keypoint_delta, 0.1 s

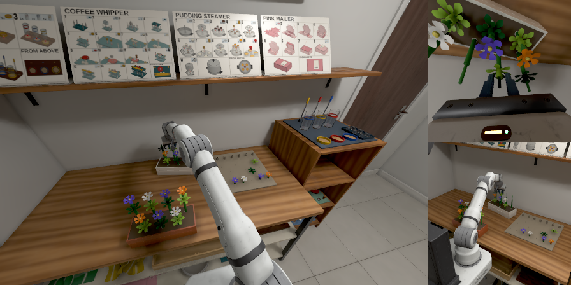R -289 574 798, -20 87 45, -91 1 -42, 26. Base. Camera 765, 0 56 83, 100 0 0

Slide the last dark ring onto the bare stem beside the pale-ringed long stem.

R501497498 B500500500
